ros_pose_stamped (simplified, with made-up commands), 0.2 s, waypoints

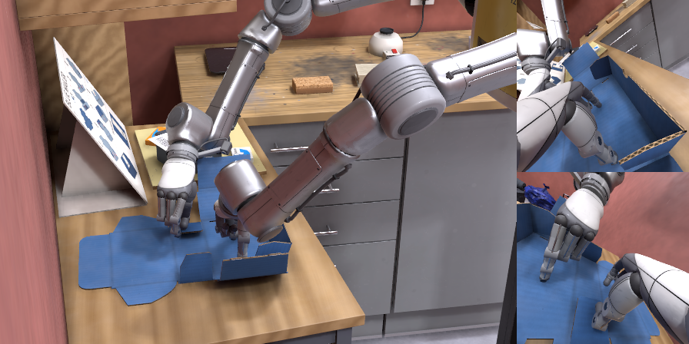R 767 -54 24, 11 25 -96, 42 87 27, 22, tips 16 25 122, 17 79 123, 7 47 80, -11 43 72. L 666 25 17, 1 0 -100, 5 100 0, 63, tips 10 3 134, 16 -105 136, 7 -47 77, -11 -44 69. Base. Camera 985 1333 911, -23 -85 -47, -96 27 -1
right_pose: {position: {x: 0.7671, y: -0.0539, z: 0.0241}, orientation: {x: 0.219, y: 0.966, z: 0.135, w: 0.028}}
right_gripper: {position: 0.0218}
right_thumb: {thumb_x: 0.0155, thumb_y: 0.0250, thumb_z: 0.1216}
right_index: {index_x: 0.0168, index_y: 0.0786, index_z: 0.1232}
right_middle: {middle_x: 0.0068, middle_y: 0.0474, middle_z: 0.0799}
right_ring: {ring_x: -0.0108, ring_y: 0.0431, ring_z: 0.0716}
left_pose: {position: {x: 0.6657, y: 0.0254, z: 0.0166}, orientation: {x: 0.026, y: 1.000, z: -0.002, w: 0.003}}
left_gripper: {position: 0.0627}
left_thumb: {thumb_x: 0.0099, thumb_y: 0.0028, thumb_z: 0.1337}
left_index: {index_x: 0.0158, index_y: -0.1047, index_z: 0.1358}
left_middle: {middle_x: 0.0068, middle_y: -0.0475, middle_z: 0.0773}
left_ring: {ring_x: -0.0107, ring_y: -0.0439, ring_z: 0.0688}
base: {forward: 0.0000, left: 0.0000, turn_left: 0.000}

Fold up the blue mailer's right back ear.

right_pose: {position: {x: 0.7700, y: -0.0503, z: 0.0120}, orientation: {x: 0.220, y: 0.966, z: 0.136, w: 0.030}}
right_gripper: {position: 0.0255}
right_thumb: {thumb_x: 0.0145, thumb_y: 0.0209, thumb_z: 0.1226}
right_index: {index_x: 0.0168, index_y: 0.0792, index_z: 0.1240}
right_middle: {middle_x: 0.0069, middle_y: 0.0470, middle_z: 0.0792}
right_ring: {ring_x: -0.0108, ring_y: 0.0437, ring_z: 0.0708}
left_pose: {position: {x: 0.6633, y: 0.0266, z: -0.0020}, orientation: {x: 0.027, y: 1.000, z: 0.007, w: 0.001}}
left_gripper: {position: 0.0603}
left_thumb: {thumb_x: 0.0097, thumb_y: 0.0011, thumb_z: 0.1345}
left_index: {index_x: 0.0165, index_y: -0.1029, index_z: 0.1357}
left_middle: {middle_x: 0.0068, middle_y: -0.0474, middle_z: 0.0768}
left_ring: {ring_x: -0.0108, ring_y: -0.0441, ring_z: 0.0688}
base: {forward: -0.0003, left: 0.0006, turn_left: 0.000}
